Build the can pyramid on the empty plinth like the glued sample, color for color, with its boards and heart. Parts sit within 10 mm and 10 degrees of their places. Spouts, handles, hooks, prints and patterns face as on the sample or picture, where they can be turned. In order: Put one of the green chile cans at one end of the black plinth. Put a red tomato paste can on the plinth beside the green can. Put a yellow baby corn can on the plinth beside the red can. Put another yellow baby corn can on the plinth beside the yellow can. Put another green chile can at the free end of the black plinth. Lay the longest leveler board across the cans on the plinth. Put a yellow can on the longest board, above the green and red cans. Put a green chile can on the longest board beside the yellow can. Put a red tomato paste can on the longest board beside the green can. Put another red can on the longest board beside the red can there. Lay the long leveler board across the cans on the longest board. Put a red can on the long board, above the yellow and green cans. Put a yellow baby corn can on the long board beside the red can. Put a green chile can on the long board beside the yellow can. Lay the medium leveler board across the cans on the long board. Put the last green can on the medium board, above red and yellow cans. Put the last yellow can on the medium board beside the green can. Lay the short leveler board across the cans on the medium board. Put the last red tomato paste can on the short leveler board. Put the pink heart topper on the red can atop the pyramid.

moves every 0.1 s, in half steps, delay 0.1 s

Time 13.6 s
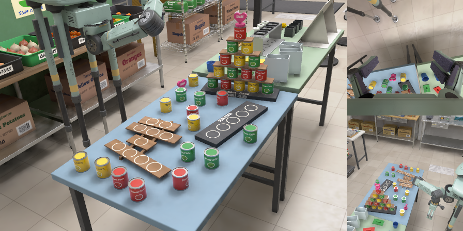C529 R460622734500600500573500569120e466598652

hold
R500494500
R500480500e500482500
R500466500e500466500
R500460500e500458500
R500466500e500462498
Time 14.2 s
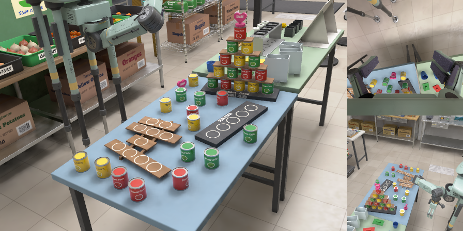C529 R460616734500600500573500569120e466594652

R500478500e500476498
hold
hold
hold
B505497498
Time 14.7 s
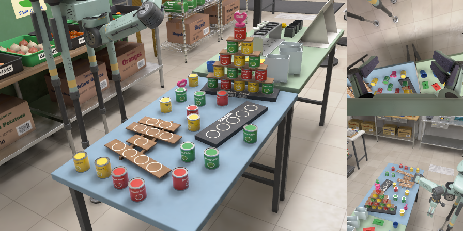C529 R460612734500600500573500569120e466589652

B514493495
B524488492
B533483488
B541479485
B548475483
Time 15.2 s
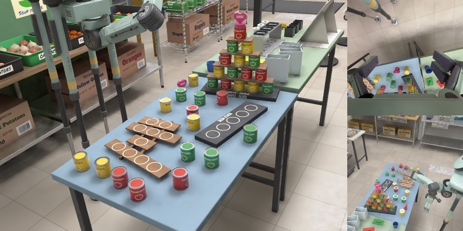C529 R464612715500600500575500566120e467589633

B554472481
B557470480
B559469479
B560468479
B560468479
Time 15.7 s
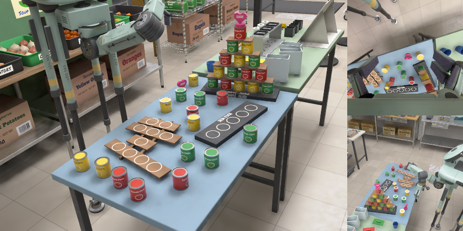C529 R471612678500600500579500561120e468589600

B557470479
B553473481
B546476483
B539479486
B531483489
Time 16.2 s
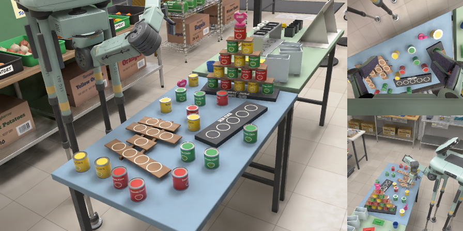C529 R475612636500600500584500555120e465589554

B522489492
B512494495
hold
hold
hold
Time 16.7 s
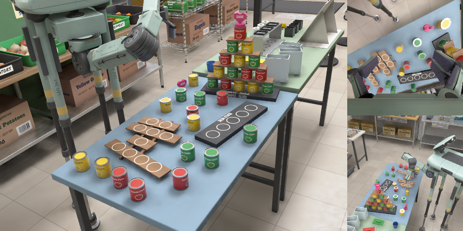C529 R475612627500600500585500553120e464589546

hold
hold
hold
hold
R511512498500498500460e491494492
R523528494500496500460e480486486
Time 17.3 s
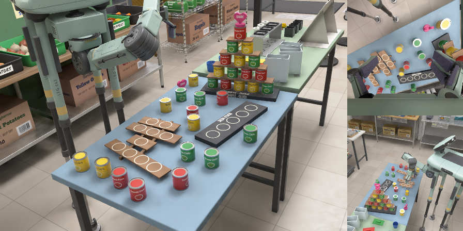C529 R475612628500600500585500553120e464589546

R542548491500486500460e475488481
R557564488500476500460e489510484
R566576484500470500466e495518485
R570582484500466500500e504530489
R572584485500464498500e514546492
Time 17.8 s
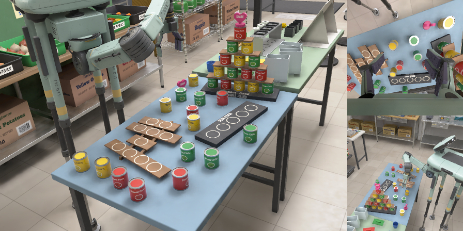C529 R489628625499600500573501568088e461590542

R574586485502464498500e509532496
R572586485500464498500e509530498
R570586484500464498500e516544501
R564586485500466498500
R559588488500468498500
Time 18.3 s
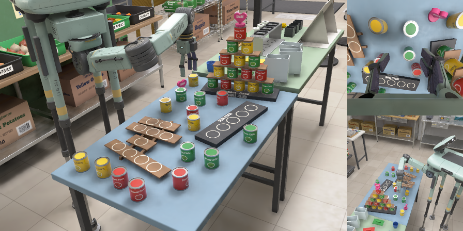C529 R506649621499600500550501587076e465599542

R542574491500478498500
R525558495500488498500
R513538498
R506524501
R502512500
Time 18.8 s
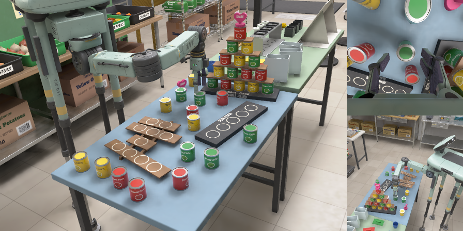C529 R516667619499600500534500594076e468609543

R500504500
hold
hold
hold
R500514500
R498528500500502500500
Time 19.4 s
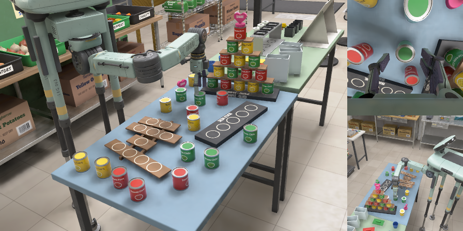C529 R516669619500600500534500594076e468610543

R498538502
R500540500
R500534500
R500522500
hold
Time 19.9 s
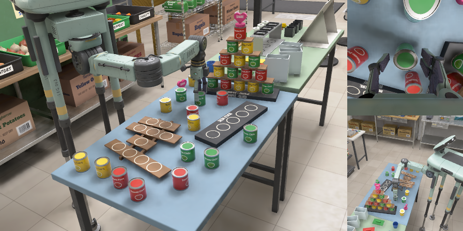C529 R516677619500600500535500594076e468614543

hold
hold
hold
R500500500500500500460
R500500500500500500460
R500500500500500500460
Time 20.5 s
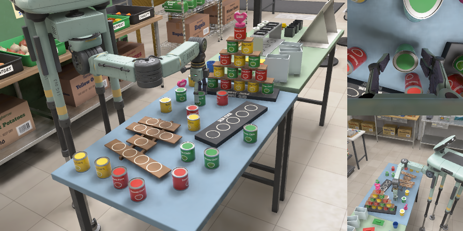C529 R516679619500600500535500594073e468615542

R500500500500500500460
R500500500500500500460
R500500500500500500460
R500500500500500500490
R500500500500500500490
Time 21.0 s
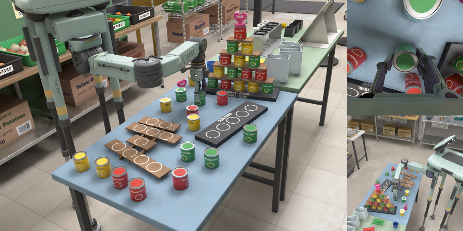C529 R516679619500600500535500594053e468615542

R500498500500500500490
R500484500
R502466498500502500500
R513448494500506500500
R523438486500512500500
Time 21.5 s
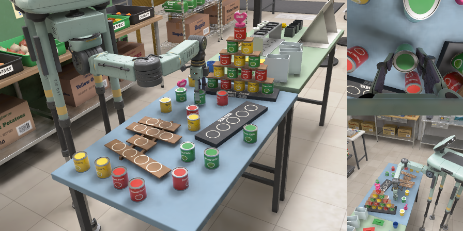C529 R516675619500600500535500594052e468613542

R528448483500524500500
R530462483500534500500
R530474483500538500500
R532476483500540500500
R532480483500538500500
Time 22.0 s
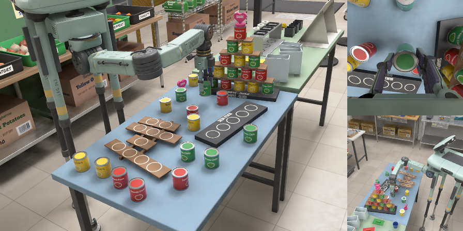C529 R523663615500600500556500583052e468607543

R532482483500538500500
R532484481498538498500
R534486482498538498500
R536488482500540500500
R536490482500540500500
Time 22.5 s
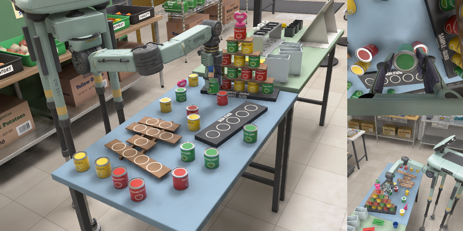C529 R532659610500600500582500558052e469603545

R536490482500538498500
R534492482500538498500
R536494482500538500500
R535498484500538500500
R535500484498538500500
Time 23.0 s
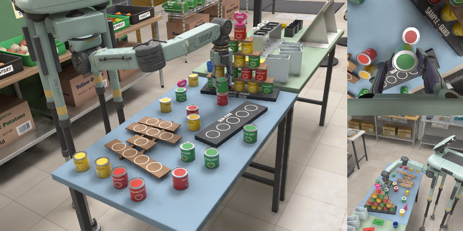C529 R541657605500600500597500524052e471602549

R535500484498538500500
R535502484500538498500
R536504482500538498500
R536506482500538500500
R537506485500538500500
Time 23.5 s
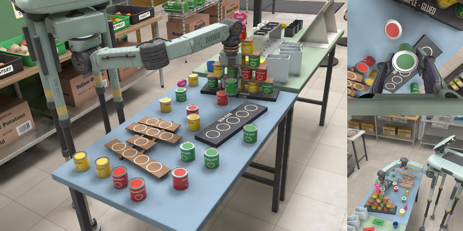C529 R551657601500600500599500489052e474602553

R537510485500540498500
R535510484498538498500
R533510484498538500500
R533512486500538500500
R533518486500538498500
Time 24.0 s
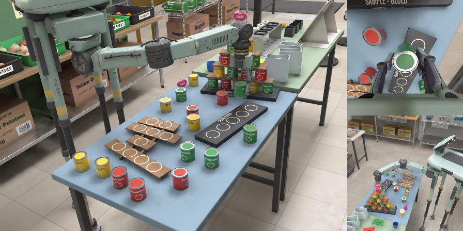C529 R561660597500600500589500454052e479604560

R533520484498534498500
R533526486500526500500
R528530489500516500500
R520528491
R509518496
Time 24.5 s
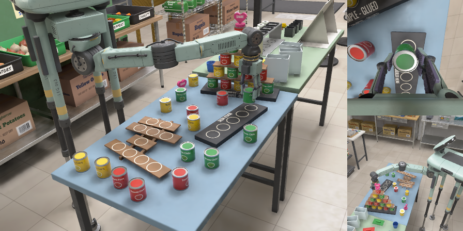C529 R569667593499600500573501432052e483608568

R502508498
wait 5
R500498502
hold
hold
hold
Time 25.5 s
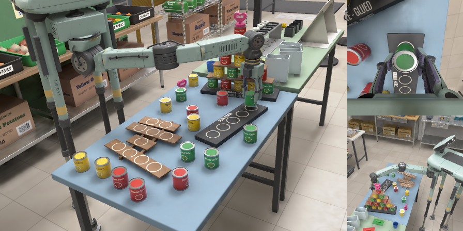C529 R571669593500600500573500431052e484610568

R500510500
R500520500
R500522498
R500516498
R500508500
hold
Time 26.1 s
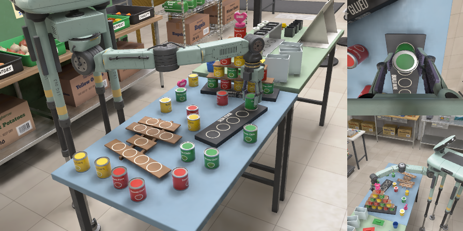C529 R571674592500600500573500431052e484612568

hold
R500500500500502500524
hold
R500500500500500500500
hold
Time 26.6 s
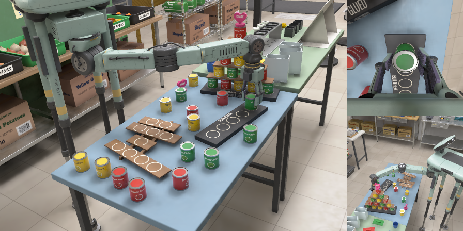C529 R571674592500600500572500431062e484612568

hold
hold
R500492500
R500478500
R495456503500498500500
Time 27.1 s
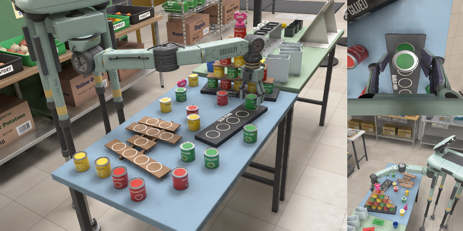C529 R571671592500600500572500431076e484611568

R488440508500496500500
R481438515500488500500
R472452521500476500500
R466468528500468500500
R462478532500464500500
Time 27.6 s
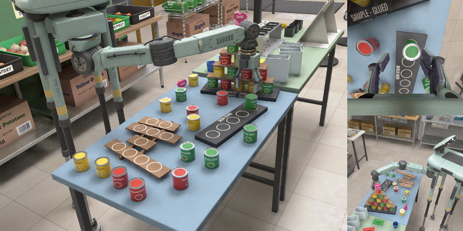C529 R566659596501600500581499441076e482604566

R459484533500462502500
R459490535500462502500
R459498537502462502500
R459504533502464500500e491508480
R459512533502464500500
